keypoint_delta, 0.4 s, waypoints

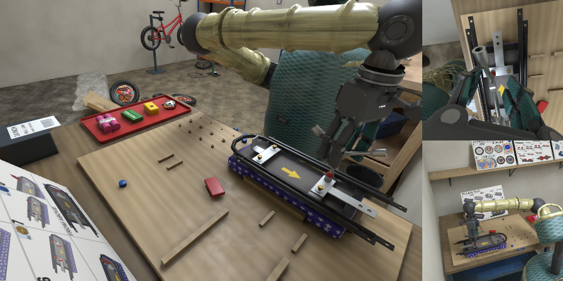R 283 263 364, 0 100 2, -94 0 -35, 54. Camera 415, 3 56 83, 100 -5 0

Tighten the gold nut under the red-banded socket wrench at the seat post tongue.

R500500500459501470539500529
